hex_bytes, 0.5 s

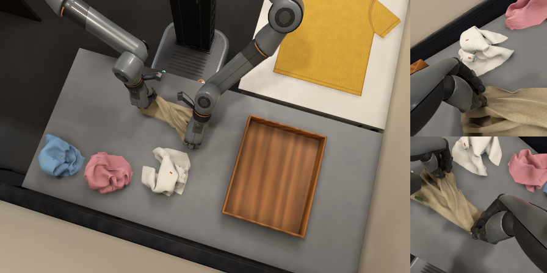R -194 1065 377, 25 86 45, -23 50 -83, 0, tips 15 41 124, 24 48 124, 6 52 126, -13 48 121. L -64 1148 233, -17 99 0, 19 3 98, 6, tips 17 -36 124, 25 -59 125, 6 -57 124, -14 -58 121. Base. Camera 1165, 0 98 20, 100 0 0

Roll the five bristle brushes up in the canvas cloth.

800800800800800800FFF800800800800800800800800800800800800800800800800800800FFF7FF7AC7F87F785C80180084D7FF80885B801800800800
